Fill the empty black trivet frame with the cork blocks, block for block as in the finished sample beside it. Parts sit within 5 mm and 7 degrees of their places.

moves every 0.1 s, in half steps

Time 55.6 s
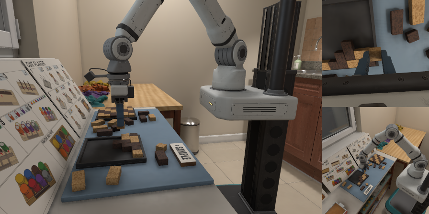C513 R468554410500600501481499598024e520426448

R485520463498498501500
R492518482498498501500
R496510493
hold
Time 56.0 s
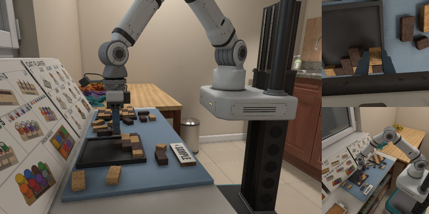C513 R466557406499600500480500598024e518430445

hold
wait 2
R500504500
R500512500
R500522500
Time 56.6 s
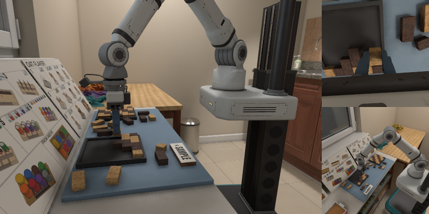C513 R466558406499600500480500598024e517431444

R501526502
R501522502
R501514502
hold
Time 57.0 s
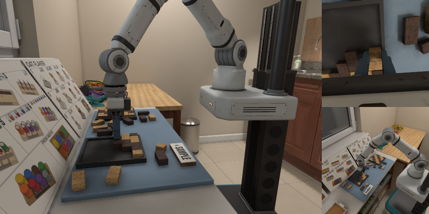C513 R466562406499600500480500598024e516433443

hold
hold
R500500500500500500510
R500500500500500500507
hold
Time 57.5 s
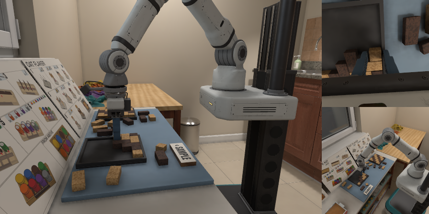C513 R466562406499600500480500598034e516434443

hold
R502488499
R502468499
R502456511
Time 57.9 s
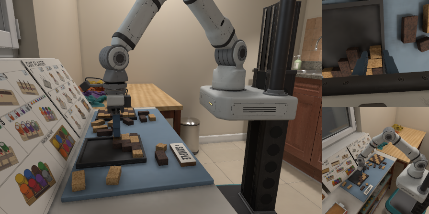C513 R466558406499600500480500598031e517432444

R504462530500498500500
R508474556500496500500
R511482582500496500500
R514488599500496500500
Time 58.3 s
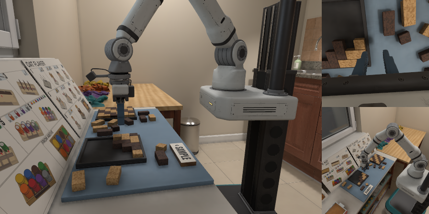C513 R468553419499600500478500597031e519425451

R515494605500496500500
R515498607502496499500
R515500607502496499500
R515500607500496500500
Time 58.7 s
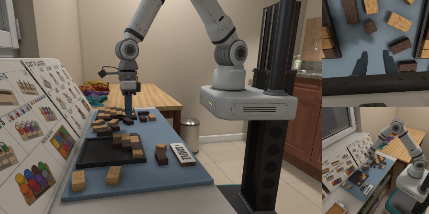C513 R471553441500600500475500597031e520419462

R516500606500496500500
R516500606502496499500
R515500607503496501500
R515500607503496501500
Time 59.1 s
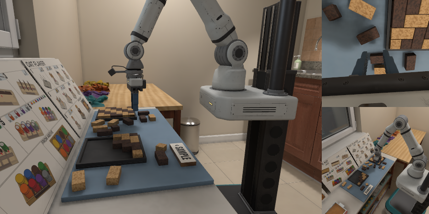C513 R474553463499600500472500596031e521415474

R515500607500496500500
R515506600500496500500
R511514586
R510522564502496499500
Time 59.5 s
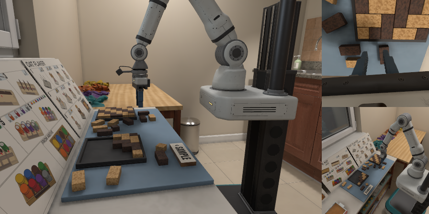C513 R477555482499600500470500595031e521413485

R506530541
R502528522
hold
hold
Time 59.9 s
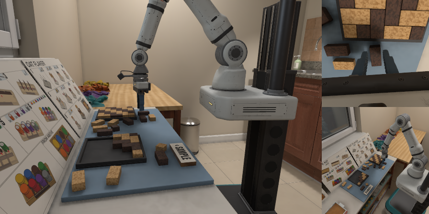C513 R478559486500600500469500595031e517416488

hold
hold
R500512500
R503522501
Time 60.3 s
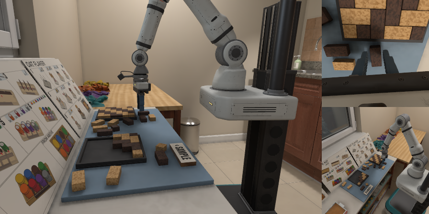C513 R478561486500600500469500595031e517416488

R501524502
R500516500
R500508500501498502500
hold
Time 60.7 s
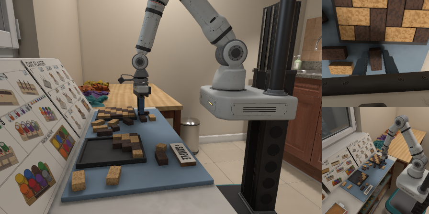C513 R478564486499600501468499595031e514419488

R502500499500500500500
hold
hold
R500500500500500500469
hold
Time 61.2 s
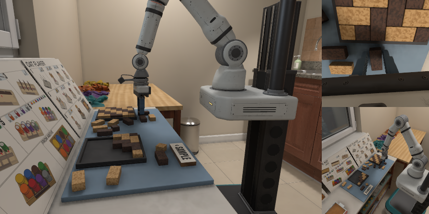C513 R478564486499600500468499595031e514419487

hold
hold
R500494500
R500472500
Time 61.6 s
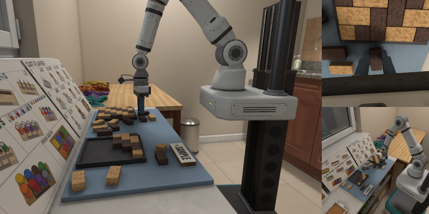C513 R478563486499600500468499595024e514419488

R499452498
R498448480
R492460456500502500500
R485474423500504500500
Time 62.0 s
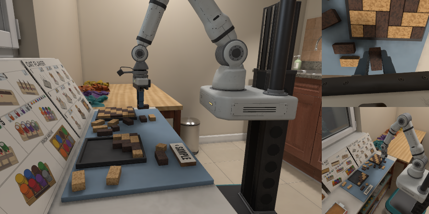C513 R477554482499600500469499595024e521413486

R480484400500504500500
R479492387500504500500
R477496383499504498500
R477498383497504499500
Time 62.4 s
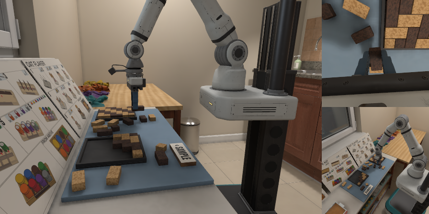C513 R473552460499600501472499596024e521415474

R479500382497504499500
R479500382498504501500
R478500380498504501500
R476500382498504501500
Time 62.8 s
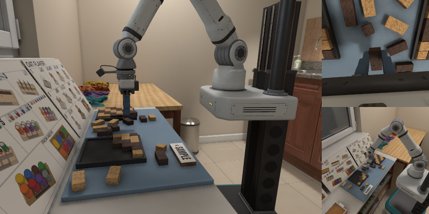C513 R468552436499600501474499597024e520419461

R477500383498504501500
R477502383500504500500
R478504385499504498500
R481508397497504499500
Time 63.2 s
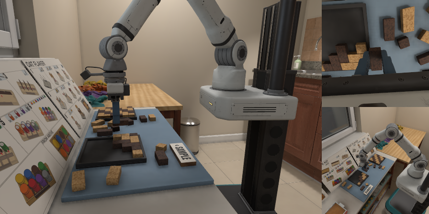C513 R464552412500600501477499597024e518427449

R485512416498504501500
R490518443498504501500
R493522465
R496516486
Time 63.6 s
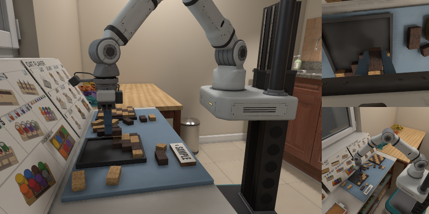C513 R461556399500600500480500598024e516435442

R500506496
hold
hold
R498504501
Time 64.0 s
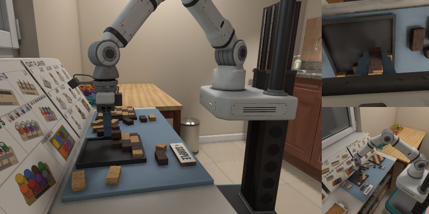C513 R461557398500600500480500598024e516435441

R498512501
R501520502
R501524502
R503522501
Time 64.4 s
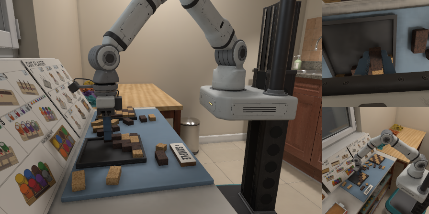C513 R461560399500600500480500598024e515437440

R500516500
hold
hold
hold
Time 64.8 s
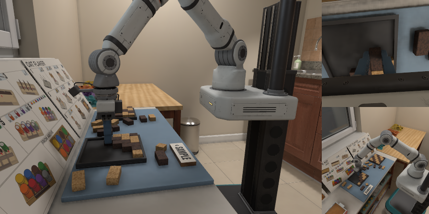C513 R461562399500600500480500598024e514438440

hold
R500500500500502500510
R500500500500502500507
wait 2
R503496501
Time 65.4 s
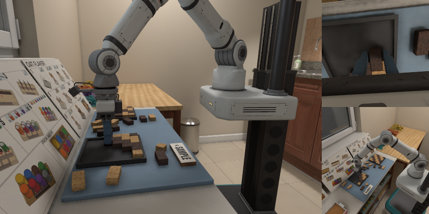C513 R461562399500600500481500598031e514438440

R503478501
R499460503
R490462518500498500500
R480478537
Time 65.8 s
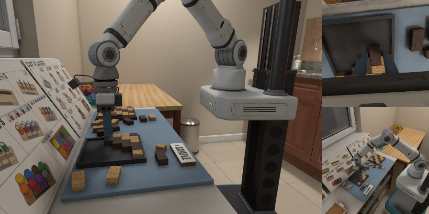C513 R460557400499600500480500598031e515435442

R467490562500496500500
R458494578500496500500
R457502581500496500500
R462510569500496500500
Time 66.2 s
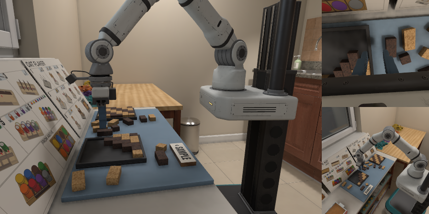C513 R453555414500600499478500597031e512433450

R475518548
R484522528501498502500
R494516513
hold
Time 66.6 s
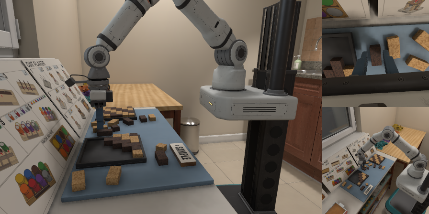C513 R449559421499600500476500597031e508435453

hold
hold
hold
R502512499
R502522499
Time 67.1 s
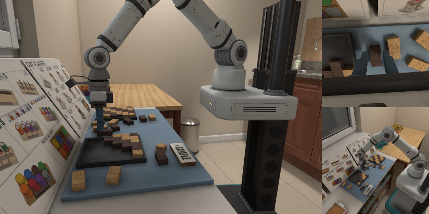C513 R449561421499600500476500597031e508435453

R502524499
R499516498500498500500
R500508500
hold
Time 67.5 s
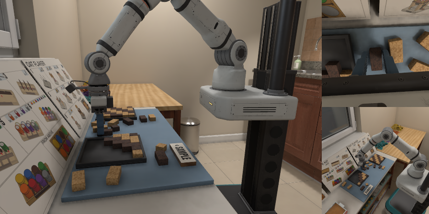C513 R449564421499600500475500597031e507438452

hold
hold
R500500500500500500469
hold
hold
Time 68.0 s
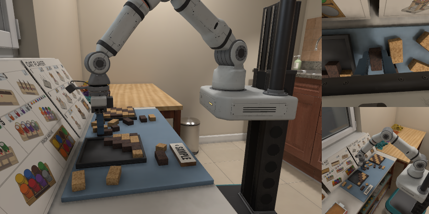C513 R449564421499600500475500597025e507438452

hold
hold
hold
R500484500
R500460500
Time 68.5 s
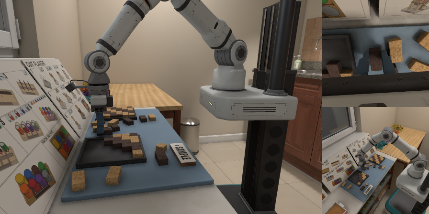C513 R449562421499600500475500597024e507437452

R505446488500502500500
R510452466500504500500
R514472441500504500500
R516490425500506500500
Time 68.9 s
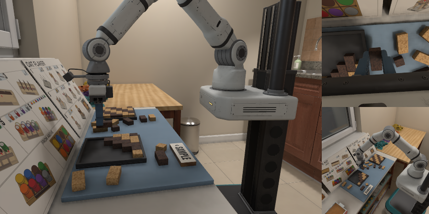C513 R451554413499600500477500597024e511433450

R517506430
R513518451499504498500
R505518474
R501510490
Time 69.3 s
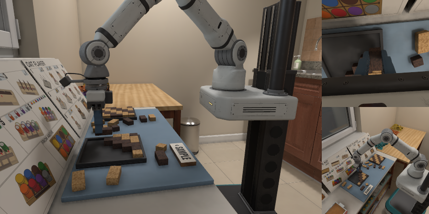C513 R453557404500600500480500598024e512437444

hold
hold
hold
R500506500
R500512500
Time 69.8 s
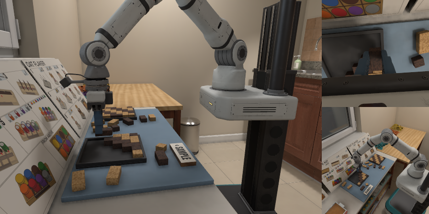C513 R453557404500600500480500598024e511437444

R500522500
R501524502
R501522502
R500514500
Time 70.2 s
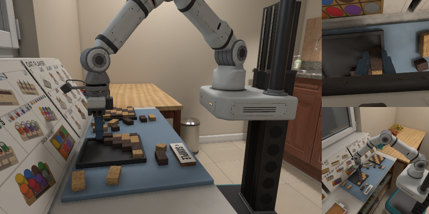C513 R453562404500600500480500598024e510440443

R500506500
hold
hold
R500500500500500500510
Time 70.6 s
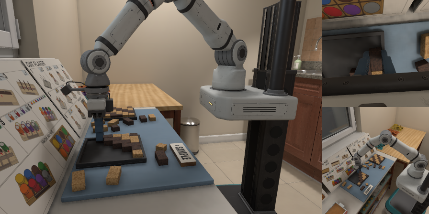C513 R453562404500600500480500598024e510440443

R500500500500500500507
hold
hold
R502488499
R502466499
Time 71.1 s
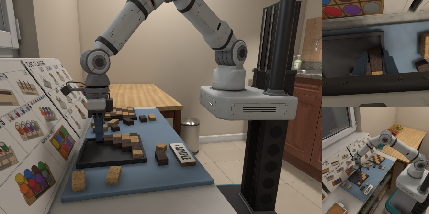C513 R453562404500600500480500598031e510440443

R497458511500498500500
R488468530500494500500
R475482559500490500500
R465490586500488500500
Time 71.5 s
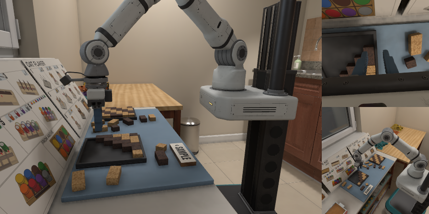C513 R451556410500600500476500597031e511436448

R460496598500486500500
R462506590503486501500
R471516566503488501500
R483524542500492500500
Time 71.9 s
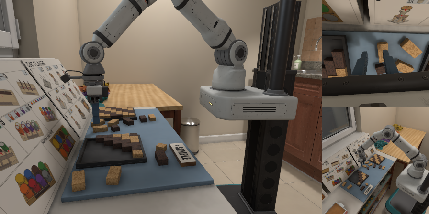C513 R444556427500600500467500594031e506435456

R491522524500496500500
hold
R499502503
hold
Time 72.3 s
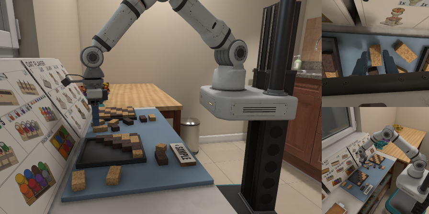C513 R442559430500600500465500594031e505436458

hold
R500512500
R500522500
R500524500500498500500
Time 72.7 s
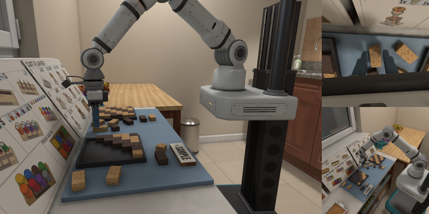C513 R443561430500600500465500594031e504438457

R500516500
hold
hold
hold
R500500500500500500469
